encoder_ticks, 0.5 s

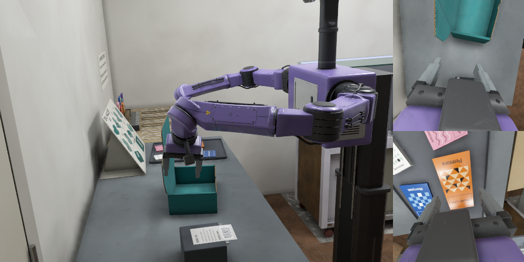R joints 86 73 83 75 -60 -96 36, 514 -531 73, -1 -1 -100, -8 -100 1, 94. L joints 94 49 91 70 -37 -98 -48, 616 260 204, 6 -42 -90, -98 14 -13, 80. Torso joints 786. Base. Camera 703 1281 624, -13 -95 -28, -99 15 -6
3032,2873,2993,2902,1369,954,2461,94,3119,2600,3078,2847,1632,929,1497,80,786,0,0,2048

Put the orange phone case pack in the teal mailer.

2978,2847,2970,2877,1336,1051,2422,94,3119,2601,3078,2848,1631,930,1496,80,786,0,0,2048
